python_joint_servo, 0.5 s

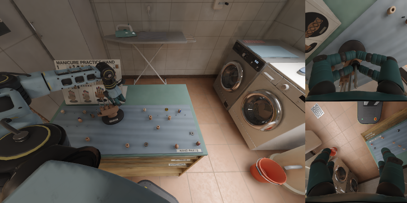R joints 0 133 35 114 -37 96 131, 334 -240 456, 0 0 -100, 0 100 0, 112, tips 19 -66 131, 19 66 131, -19 66 131, -19 -66 131. L joints 71 87 -85 106 -95 76 -79, 404 432 119, 1 -1 -100, -16 -99 1, 0, tips 19 5 108, 19 -7 108, -19 -14 108, -19 13 108. Torso joints 754. Base. Head 29 49. Camera 122 38 631, 58 31 -75, 48 -88 0
right.servo_j([0.000, 2.326, 0.608, 1.983, -0.644, 1.677, 2.284])
right.gripper.move(0.112)
right.move_thumb(0.019, -0.066, 0.131)
right.move_index(0.019, 0.066, 0.131)
right.move_middle(-0.019, 0.066, 0.131)
right.move_ring(-0.019, -0.066, 0.131)
left.servo_j([1.245, 1.519, -1.488, 1.859, -1.655, 1.326, -1.385])
left.gripper.move(0.000)
left.move_thumb(0.019, 0.005, 0.108)
left.move_index(0.019, -0.007, 0.108)
left.move_middle(-0.019, -0.014, 0.108)
left.move_ring(-0.019, 0.013, 0.108)
torso.move(0.754)
base.move(0.000, 0.000, 0.000)
head.move(0.499, 0.853)

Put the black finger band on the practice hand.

right.servo_j([0.001, 2.326, 0.608, 1.984, -0.644, 1.677, 2.285])
left.servo_j([1.239, 1.521, -1.491, 1.863, -1.659, 1.315, -1.381])
left.gripper.move(0.015)
left.move_thumb(0.019, 0.018, 0.109)
left.move_index(0.019, -0.019, 0.109)
left.move_middle(-0.019, -0.019, 0.109)
left.move_ring(-0.019, 0.019, 0.109)
